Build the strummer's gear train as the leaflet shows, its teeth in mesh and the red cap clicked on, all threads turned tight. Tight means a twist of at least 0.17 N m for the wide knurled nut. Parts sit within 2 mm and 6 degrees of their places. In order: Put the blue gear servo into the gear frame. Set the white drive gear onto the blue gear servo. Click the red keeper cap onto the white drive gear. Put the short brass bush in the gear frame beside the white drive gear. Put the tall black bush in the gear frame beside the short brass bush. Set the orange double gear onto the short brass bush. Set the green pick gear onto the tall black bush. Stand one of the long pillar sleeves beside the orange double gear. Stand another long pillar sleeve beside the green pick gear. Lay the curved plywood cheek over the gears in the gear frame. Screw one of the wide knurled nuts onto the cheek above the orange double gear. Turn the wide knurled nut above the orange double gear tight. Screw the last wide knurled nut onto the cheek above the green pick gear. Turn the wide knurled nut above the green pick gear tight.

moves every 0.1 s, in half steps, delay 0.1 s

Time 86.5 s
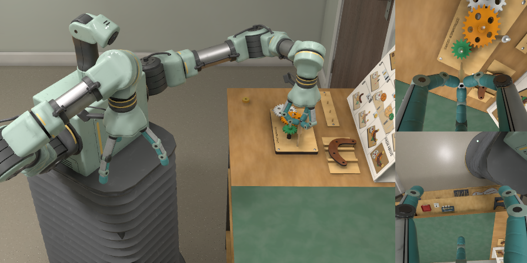C539 R455712491500600500559500581142t500418647i571541647m429541647e399680459 L571765589500600500554500584009t500513632i510494632m489495632e541728649

hold
L497502502t500495497i494505496
L497504499
hold
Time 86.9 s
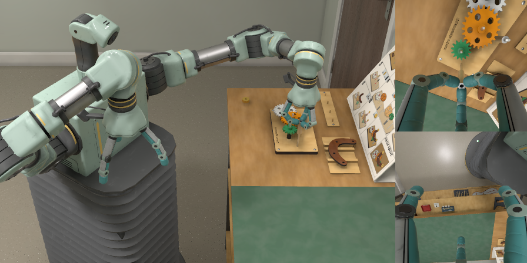C539 R455712491500600500559500581142t500418647i571541647m429541647e399680458 L571765589500600500554500584009t500513632i510494632m489495632e541728649

hold
hold
L497498499
L497492499
